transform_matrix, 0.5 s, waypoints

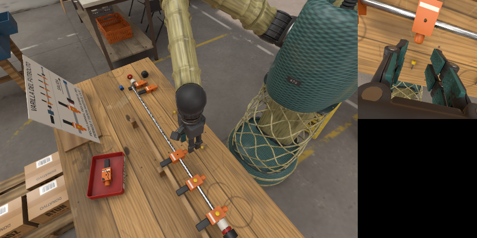R 735 -100 125, 0 0 -100, -19 -98 0, 42. Base. Camera 983 158 734, -38 -48 -79, -75 66 -4
matrix: 0.981 -0.193 -0.003 0.735 -0.193 -0.981 -0.002 -0.100 -0.002 0.003 -1.000 0.125; gripper: 0.042
base: 0.000 0.000 0.000

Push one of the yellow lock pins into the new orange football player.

matrix: 0.983 -0.185 -0.003 0.692 -0.185 -0.983 -0.002 -0.100 -0.002 0.002 -1.000 0.082
